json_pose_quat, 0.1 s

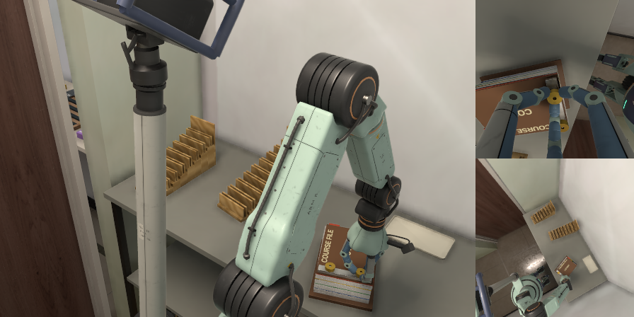R 354 -51 104, 0 0 -100, -93 37 0, 18, tips 0 -17 145, 15 8 145, -15 9 146. Base. Camera -500 -321 949, 68 51 -53, 61 -79 0
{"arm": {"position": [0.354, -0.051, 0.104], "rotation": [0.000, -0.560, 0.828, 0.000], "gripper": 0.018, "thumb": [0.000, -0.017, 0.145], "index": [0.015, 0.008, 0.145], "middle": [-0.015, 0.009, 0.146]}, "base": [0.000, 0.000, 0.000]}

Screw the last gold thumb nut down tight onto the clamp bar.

{"arm": {"position": [0.354, -0.051, 0.105], "rotation": [0.000, -0.467, 0.884, 0.000], "gripper": 0.003, "thumb": [0.000, -0.003, 0.138], "index": [-0.005, -0.002, 0.134], "middle": [0.004, -0.002, 0.134]}}
